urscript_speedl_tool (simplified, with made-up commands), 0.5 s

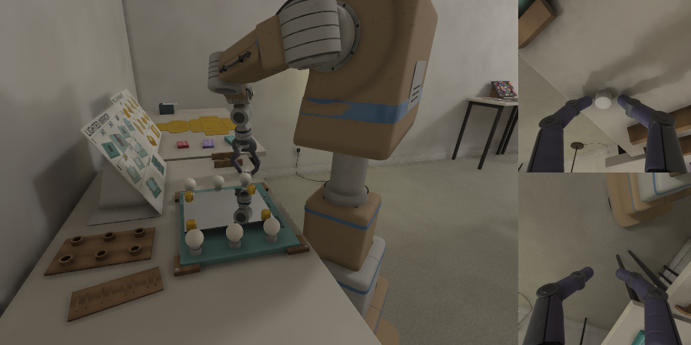R 280 254 1161, 0 100 0, -81 0 -59, 31, tips 0 -24 146, 0 24 147. L -46 407 974, 5 98 20, -97 0 25, 35, tips 0 27 146, 0 -25 146. Base. Camera 425, 0 39 92, 100 -1 0

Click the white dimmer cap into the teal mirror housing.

right: speedl(in_tool([0.000, 0.000, 0.000, 0.00, 0.00, 0.00]), a=5)
right: rq_move(192)
right: set_thumb([0.000, 0.000, 0.000])
right: set_index([0.000, 0.000, 0.000])
left: speedl(in_tool([0.000, 0.000, 0.000, 0.00, 0.00, 0.00]), a=5)
left: rq_move(216)
left: set_thumb([0.000, -0.020, 0.000])
left: set_index([0.000, 0.016, 0.000])
set_base([0.000, 0.000, 0.000])
